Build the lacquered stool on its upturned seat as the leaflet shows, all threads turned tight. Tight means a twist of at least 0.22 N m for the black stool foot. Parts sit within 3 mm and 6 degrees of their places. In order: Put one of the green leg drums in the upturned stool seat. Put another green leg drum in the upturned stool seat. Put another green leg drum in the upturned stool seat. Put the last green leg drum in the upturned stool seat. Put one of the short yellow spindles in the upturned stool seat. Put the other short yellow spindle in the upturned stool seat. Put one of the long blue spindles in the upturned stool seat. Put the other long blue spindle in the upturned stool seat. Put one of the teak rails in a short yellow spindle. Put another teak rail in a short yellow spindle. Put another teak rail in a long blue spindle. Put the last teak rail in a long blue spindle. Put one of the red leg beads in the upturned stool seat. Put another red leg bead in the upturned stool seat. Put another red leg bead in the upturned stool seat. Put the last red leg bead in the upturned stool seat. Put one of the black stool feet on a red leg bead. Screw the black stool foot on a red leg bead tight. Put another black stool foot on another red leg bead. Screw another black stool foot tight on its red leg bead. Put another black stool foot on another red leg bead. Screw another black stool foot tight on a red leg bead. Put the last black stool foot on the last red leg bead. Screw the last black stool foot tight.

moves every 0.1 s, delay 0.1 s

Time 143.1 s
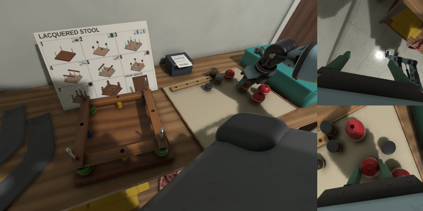C547 R601608382494595531598500519046e633545294 L365580179500600500579500562110e402557119 E461547

R473466493500499500500
R460471490e497500508
R454479488500499500500e494500512
R451483488500498500500e491499516
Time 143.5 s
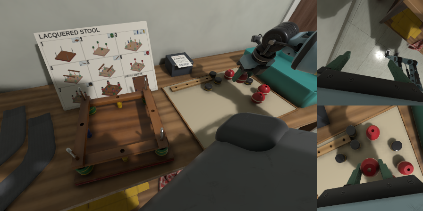C547 R585595378493595531598500520046e632544296 L365581179500600500579500562110e402557119 E461547

R451485488
R450485487500498500500
R450485487500497500500
R450485487
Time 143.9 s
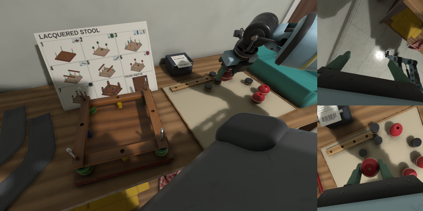C547 R564588373493595531597500523046e626543305 L365581179500600500579500562110e402557119 E461547

R450485487499498501500
R450486487499497500500
R450485487
R450485488500498500500e470492528
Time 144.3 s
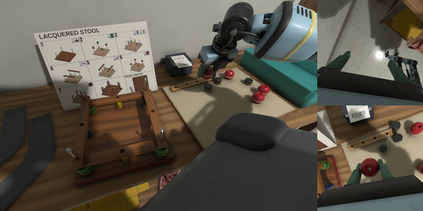C547 R542581367492595530596500526046e615540318 L365581179500600500579500562110e402557119 E461547

R450485488500498501500e467489526 Le501498498
R450487487500498501500e464488525
R451488487500498500500 Le499504502
R450488487500497500500
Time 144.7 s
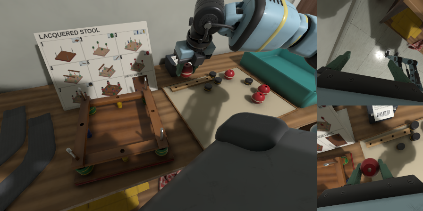C547 R520575362491595530596500529046e600536329 L365581179500600500579500562110e402557119 E461547

R449490487500497500500
R449491487500498500500
R449491487500498501500
R448493486500498501500
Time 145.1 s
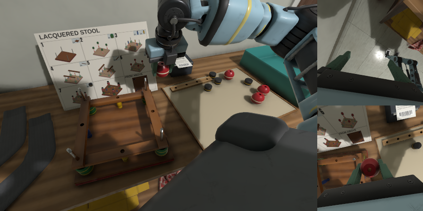C547 R498571357489595529594500533046e580532337 L365581179500600500579500562110e402557119 E461547

R449495487500498500500e452489507
R449496487500497500500
R449496487
R448497486500498501500
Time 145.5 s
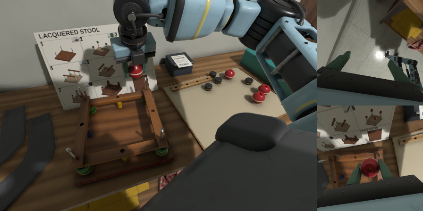C547 R478569352489595529593500536046e564528339 L365580179500600500579500562110e402557119 E461547

R448499487500497501500
R449499487
R450500487500498500500
R456502488
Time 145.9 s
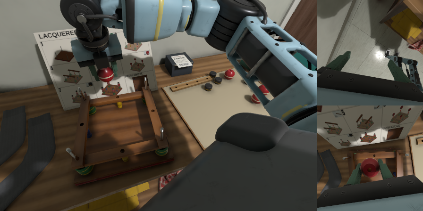C547 R456568346488595528592501538046e542527337 L365580179500600500579500562110e402557119 E461547

R464504490
R475505494501499501500
R484506496
R492504499
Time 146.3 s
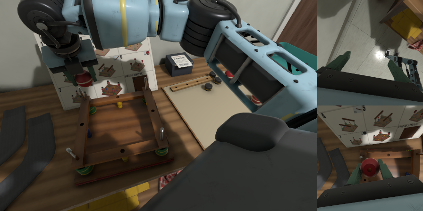C547 R442570343487595528592500540046e526527333 L365580179500600500579500562110e402557119 E461547

hold
R500500500
hold
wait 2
R492501504
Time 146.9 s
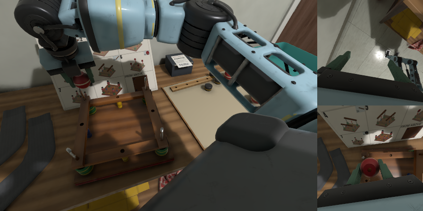C547 R440571342487595528592501540046e524528332 L365580179500600500579500562110e402557119 E461547

R483503508
R480506508500500499500
R483508507
R491509505
